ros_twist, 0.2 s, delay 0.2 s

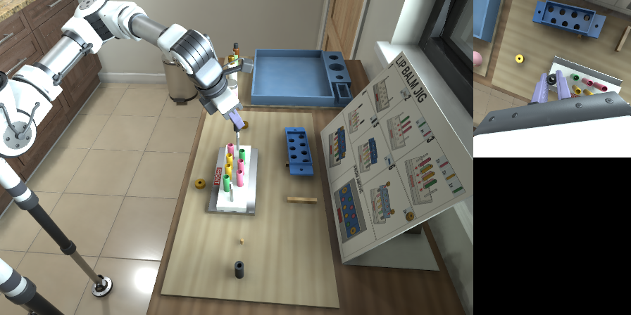R 744 -110 135, 42 3 -91, 7 -100 0, 17. Camera 509 -675 612, 27 66 -70, 92 -40 -3

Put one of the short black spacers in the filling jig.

twist: {linear: {x: 0.004, y: -0.003, z: -0.021}, angular: {x: 0.00, y: 0.00, z: 0.00}}
gripper: {position: 0.011}
